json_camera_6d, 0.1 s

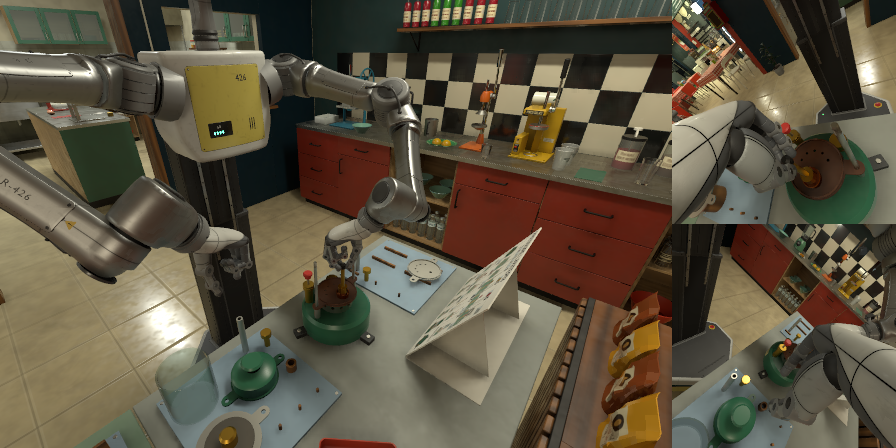R -213 111 621, 0 88 48, 47 -43 77, 21, tips 14 25 134, 16 77 136, 7 47 80, -11 43 71. L 19 104 820, 0 87 49, 99 8 -15, 7, tips 16 -38 134, 26 -60 135, 7 -61 135, -11 -46 61. Base. Camera 700, 0 -88 -48
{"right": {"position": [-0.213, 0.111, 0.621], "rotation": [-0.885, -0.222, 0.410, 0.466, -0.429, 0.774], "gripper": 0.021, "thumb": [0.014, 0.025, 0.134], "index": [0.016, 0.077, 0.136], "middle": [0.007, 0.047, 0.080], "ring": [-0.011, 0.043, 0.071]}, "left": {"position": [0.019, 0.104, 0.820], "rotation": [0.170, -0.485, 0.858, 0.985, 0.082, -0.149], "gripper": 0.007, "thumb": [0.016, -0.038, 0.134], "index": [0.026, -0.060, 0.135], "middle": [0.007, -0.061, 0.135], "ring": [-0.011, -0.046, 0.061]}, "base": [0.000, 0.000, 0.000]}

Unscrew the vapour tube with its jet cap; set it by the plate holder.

{"right": {"position": [-0.213, 0.110, 0.621], "rotation": [-0.885, -0.222, 0.410, 0.466, -0.428, 0.774], "gripper": 0.020, "thumb": [0.014, 0.025, 0.134], "index": [0.016, 0.077, 0.135], "middle": [0.007, 0.047, 0.080], "ring": [-0.011, 0.043, 0.071]}, "left": {"position": [0.019, 0.104, 0.821], "rotation": [-0.271, -0.468, 0.841, 0.963, -0.126, 0.240], "gripper": 0.000, "thumb": [0.016, -0.050, 0.130], "index": [0.025, -0.055, 0.133], "middle": [0.006, -0.052, 0.131], "ring": [-0.011, -0.047, 0.060]}, "base": [0.000, 0.000, 0.001]}
